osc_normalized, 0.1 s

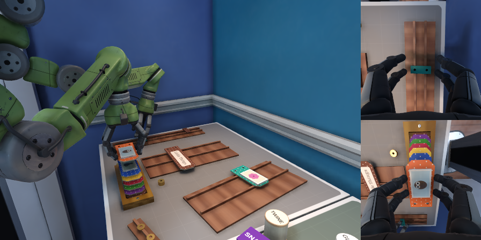R 274 -13 102, 0 0 -100, -99 10 0, 53, tips 18 -34 147, 18 34 146, -18 34 146, -18 -34 146. L 391 252 52, -34 4 -94, 14 99 -1, 63, tips 18 40 147, 18 -40 147, -18 -40 147, -18 40 147. Base. Camera 154 -626 386, 43 85 -31, 88 -46 -5

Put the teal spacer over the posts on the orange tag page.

[-0.001, -0.003, -0.027, 0.000, 0.000, 0.000, 0.40, 0.000, 0.000, 0.000, 0.000, 0.000, 0.000, 0.000, 0.000, 0.000, 0.000, 0.000, 0.000, 0.001, 0.001, -0.026, 0.007, 0.000, -0.007, -0.01, 0.000, 0.000, 0.000, 0.000, 0.000, 0.000, 0.000, 0.000, 0.000, 0.000, 0.000, 0.000, 0.000, 0.000, 0.000]
